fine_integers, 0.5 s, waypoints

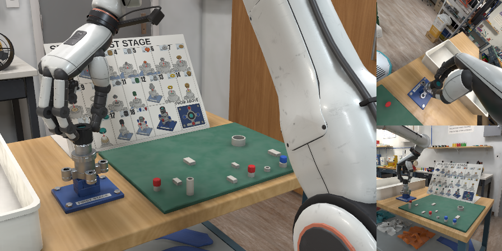R 622 50 150, 0 0 -100, -17 99 0, 34, tips 22 38 176, 34 93 178, 9 94 178, -14 57 94, -31 55 85. Base. Camera -97 340 406, 75 -57 -32, -61 -80 0
62242,4984,14966,-2655,31288,-32,3384,2161,3825,17637,3364,9327,17792,917,9350,17770,-1378,5733,9355,-3054,5544,8468,0,0,0

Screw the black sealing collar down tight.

62215,4995,14901,-1681,31398,-33,1673,2254,4843,17409,3251,8844,17664,867,8854,17562,-1368,5781,8509,-2906,5728,7760,4,6,1
